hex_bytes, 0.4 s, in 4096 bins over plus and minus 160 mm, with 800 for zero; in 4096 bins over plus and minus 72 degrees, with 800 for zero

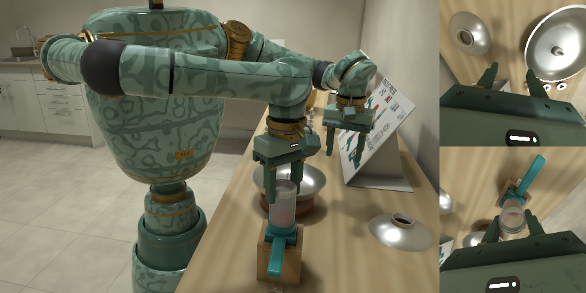R 110 325 531, 0 100 -1, -87 -1 -49, 50. L 304 345 738, 0 100 1, -82 -1 57, 60. Base. Camera 1318, -1 39 92, 100 4 0

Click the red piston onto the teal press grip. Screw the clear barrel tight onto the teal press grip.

7F37F38087FC7FFD10A40800800800800800800745800800800
